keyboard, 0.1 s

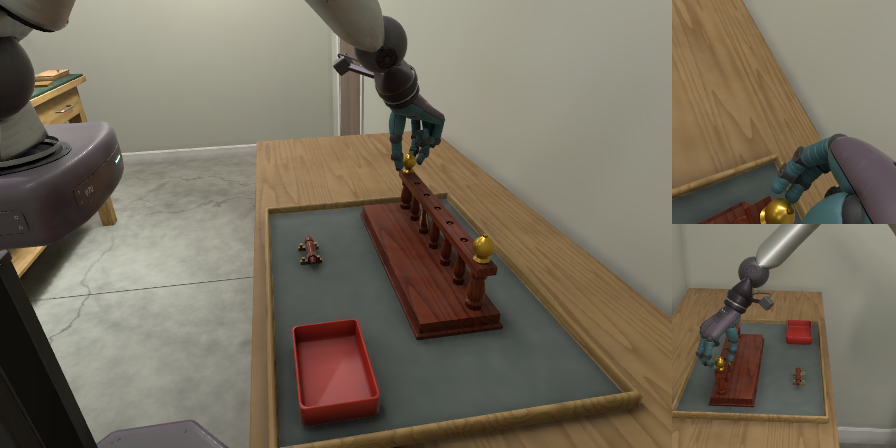R 128 276 750, -1 100 0, 70 1 72, 37, tips 14 21 124, 24 72 125, 6 73 125, -10 41 64, -22 39 58. Base. Camera 1265, -1 48 88, 100 2 0

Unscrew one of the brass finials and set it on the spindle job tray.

> d1 e7
